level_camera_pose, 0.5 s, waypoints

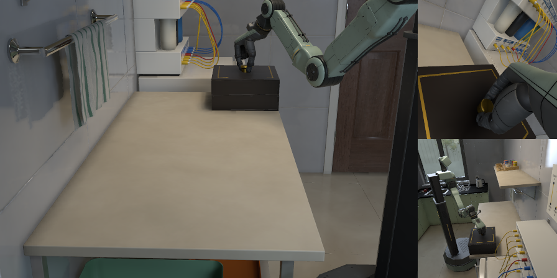R 139 390 1883, -1 100 1, -59 -1 81, 13, tips 19 33 149, 21 75 150, 9 54 76, -13 52 68. Base. Camera 1332, 0 34 94, 100 0 0
R535598721499600501441499581013t500500500i500500500m500500500r500500500 B500500500

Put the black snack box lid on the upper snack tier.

R535592720499600500441499581032t500488500i498516499m500498507r500497508
